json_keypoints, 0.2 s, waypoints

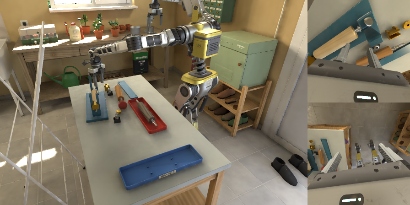R 436 31 412, 0 0 -100, 0 -100 0, 110. L 292 655 126, 0 0 -100, 37 -93 0, 51. Base. Camera -908 1183 720, 66 -56 -51, -65 -76 0
{"right": {"points": [436.0, 31.3, 532.2, 436.3, 96.3, 412.2, 436.2, -33.7, 412.2]}, "left": {"points": [292.3, 654.5, 245.8, 305.3, 621.5, 125.8, 278.8, 687.5, 125.9]}, "base": [0.0, 0.0, 0.000]}

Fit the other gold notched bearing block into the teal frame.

{"right": {"points": [436.1, 31.2, 532.2, 436.3, 96.2, 412.3, 436.2, -33.8, 412.2]}, "left": {"points": [312.5, 633.0, 244.8, 333.8, 604.8, 124.8, 290.6, 661.2, 124.9]}, "base": [-0.1, 0.0, 0.000]}
